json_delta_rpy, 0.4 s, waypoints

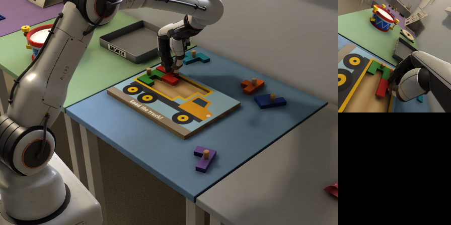R 657 248 51, 2 4 -100, -1 100 4, 4, tips 22 52 176, 34 76 177, 9 81 178, -15 61 79, -31 59 72. Base. Camera -196 -945 870, 47 68 -56, 81 -59 -2

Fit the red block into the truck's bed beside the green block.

{"arm": {"position": {"x": -0.1, "y": 1.2, "z": -6.9}, "grip": 0.00, "thumb": {"thumb_x": 0.0, "thumb_y": 7.4, "thumb_z": -1.8}, "index": {"index_x": -1.0, "index_y": -1.8, "index_z": -0.8}, "middle": {"middle_x": -0.7, "middle_y": -4.6, "middle_z": -2.1}, "ring": {"ring_x": 0.1, "ring_y": -0.3, "ring_z": 0.2}, "little": {"little_x": 1.1, "little_y": -1.0, "little_z": 1.3}}, "base": {"forward": -0.1, "left": -0.1, "turn_left": 0.0}}
